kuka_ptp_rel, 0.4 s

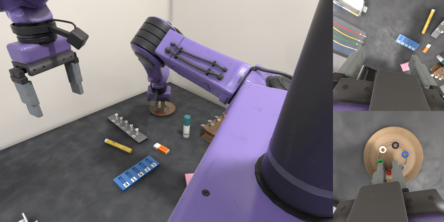R joints 109 2 -46 82 70 -37 7, 519 -577 28, 16 -30 -94, -90 -44 -1, 17. L joints 137 -10 57 61 3 -104 86, 482 -92 333, 0 0 -100, 0 -100 0, 94. Torso joints 780. Base. Camera 90 146 560, 40 -73 -55, -88 -48 0

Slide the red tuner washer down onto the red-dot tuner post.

R: PTP_REL {A1 5.49, A2 4.94, A3 5.70, A4 3.57, A5 0.94, A6 7.25, A7 -24.93}
R: GRIP(17.6)
